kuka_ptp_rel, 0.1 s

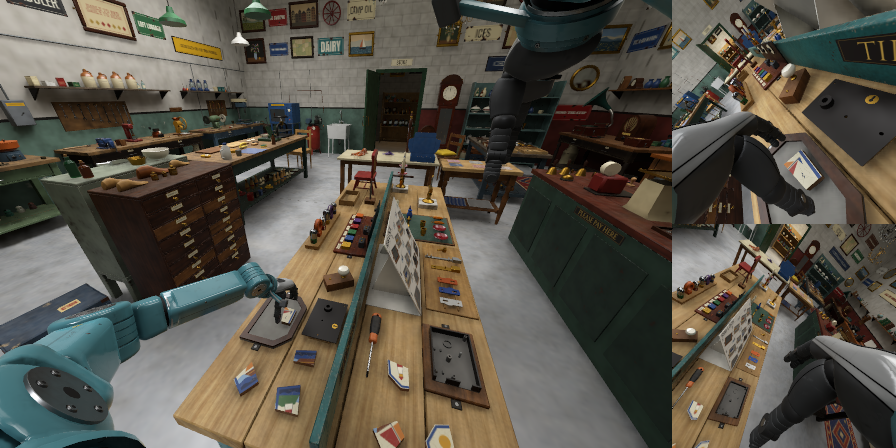R joints 118 -7 -60 59 62 -110 58, 484 46 589, 0 0 -100, 100 0 0, 96, tips 15 -12 123, 21 106 124, 4 106 125. L joints 20 60 -31 84 43 -45 33, 483 486 64, 0 0 -100, -97 -24 0, 88, tips 15 5 124, 21 -98 125, 4 -99 126. Torso joints 438. Base. Camera 108 50 663, 74 48 -47, 55 -84 0

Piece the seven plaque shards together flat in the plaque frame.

L: PTP_REL {A1 0.00, A2 0.36, A3 0.16, A4 -0.42, A5 0.62, A6 0.26, A7 -0.40}
L: GRIP(88.5)
